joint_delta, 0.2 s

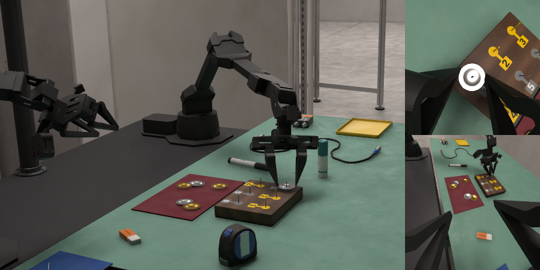R joints 31 -41 139 42 40 101, 260 -249 214, 37 72 -58, 92 -20 34, 66. L joints 38 46 55 15 54 151, 538 42 45, 21 -43 -88, -88 -48 2, 38. Camera 1100 -1295 573, -48 83 -27, 87 49 -4

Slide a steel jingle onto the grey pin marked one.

L500500505501493498490
